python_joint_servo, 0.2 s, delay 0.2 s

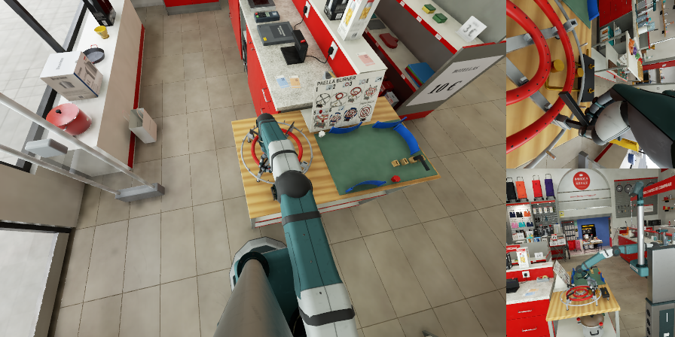R joints -86 82 36 98 128, 80 561 146, -48 -14 -87, 57 -80 -19, 0, tips 14 30 124, 21 44 117, 5 46 115. Torso joints 843. Base. Head 77 66. Camera -47 232 921, 9 40 -91, 98 -22 0
arm.servo_j([-1.505, 1.426, 0.631, 1.715, 2.241])
arm.gripper.move(0.000)
arm.move_thumb(0.014, 0.030, 0.124)
arm.move_index(0.021, 0.044, 0.117)
arm.move_middle(0.005, 0.046, 0.115)
torso.move(0.843)
base.move(0.000, 0.000, 0.000)
head.move(1.349, 1.149)

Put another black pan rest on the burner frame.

arm.servo_j([-1.505, 1.449, 0.614, 1.709, 2.241])
arm.move_thumb(0.015, 0.060, 0.112)
arm.move_index(0.018, 0.032, 0.109)
arm.move_middle(0.005, 0.035, 0.107)
